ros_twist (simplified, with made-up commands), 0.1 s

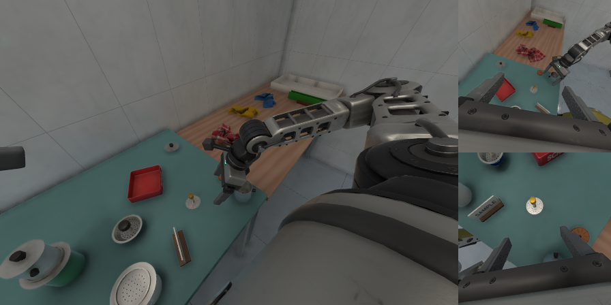R 331 -192 110, 26 36 -90, 81 -58 0, 92. L 369 68 409, 28 -80 -54, -95 -31 -3, 110. Base. Camera 104 -52 510, 56 -45 -70, -63 -78 0

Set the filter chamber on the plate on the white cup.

right_twist: {linear: {x: -0.086, y: -0.204, z: -0.008}, angular: {x: -0.02, y: 0.02, z: -0.27}}
right_gripper: {position: 0.092}
left_twist: {linear: {x: 0.000, y: 0.000, z: 0.000}, angular: {x: 0.00, y: 0.00, z: 0.00}}
left_gripper: {position: 0.110}
cmd_vel: {linear: {x: 0.000, y: 0.000}, angular: {z: 0.00}}
